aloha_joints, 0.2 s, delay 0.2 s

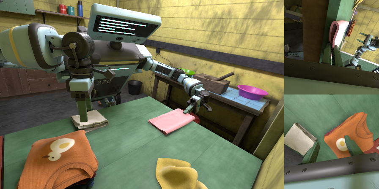R joints 154 59 -100 111 105 -95 -9, 489 -302 942, 9 1 -100, 86 -50 7, 69. L joints 95 61 -71 80 150 -70 -4, 547 265 791, 0 -94 -33, -1 -33 94, 5. Torso joints 271. Base. Camera 888 -439 1203, -66 63 -41, 65 75 12
[1.657, 1.060, -1.236, 1.404, 2.617, -1.216, -0.072, 0.05, 2.680, 1.038, -1.741, 1.938, 1.828, -1.656, -0.152, 0.63, 0.271, 0.000, 0.000, 0.000]

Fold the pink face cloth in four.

[1.657, 1.061, -1.236, 1.404, 2.617, -1.216, -0.071, 0.00, 2.680, 1.037, -1.741, 1.938, 1.828, -1.656, -0.152, 0.63, 0.271, 0.000, 0.000, 0.000]
